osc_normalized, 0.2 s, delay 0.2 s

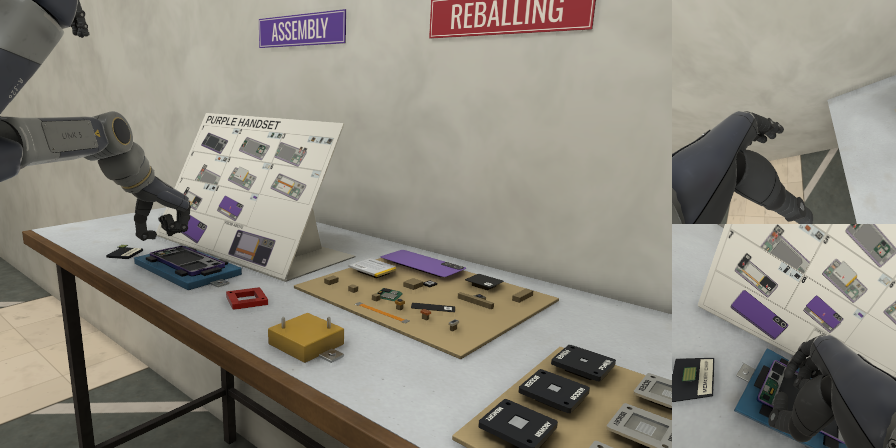R 331 -106 50, 6 17 -98, 94 -35 0, 10, tips 17 29 107, 17 65 108, 6 44 74, -10 40 66, -22 39 59. L 493 279 445, 0 0 -100, -100 0 0, 96, tips 15 12 123, 21 -106 124, 4 -106 125, -13 -107 122, -28 -104 102. Base. Camera -424 -785 335, 89 38 -25, 40 -92 1

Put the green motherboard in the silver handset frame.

[0.003, -0.126, 0.066, -0.002, 0.003, -0.104, 0.54, -0.010, -0.062, 0.003, -0.006, 0.057, -0.002, 0.000, 0.000, 0.000, 0.000, 0.000, 0.000, 0.000, 0.000, 0.000, 0.000, 0.000, 0.000, 0.000, 0.000, 0.000, -1.00, 0.000, 0.000, 0.000, 0.000, 0.000, 0.000, 0.000, 0.000, 0.000, 0.000, 0.000, 0.000, 0.000, 0.000, 0.000, 0.000, 0.000, 0.000]
